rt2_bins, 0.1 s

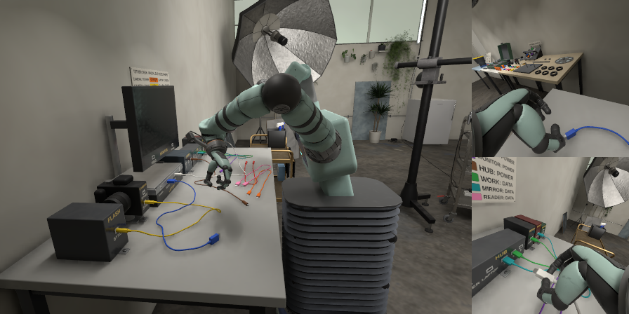R 537 -292 124, 50 0 -87, 0 -100 1, 3, tips 16 26 91, 16 46 93, 6 39 52. L 440 409 142, 29 41 -87, 82 -57 0, 13, tips 14 -22 90, 14 -57 92, 5 -37 62. Base. Camera 306 1062 423, 10 -96 -27, -99 -10 -2

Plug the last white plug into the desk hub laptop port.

0 141 128 117 127 128 128 255 129 130 127 128 126 127 128 128 128 128 128 128 128 128 128 214 128 128 128 128 128 128 128 128 128 128 128 128
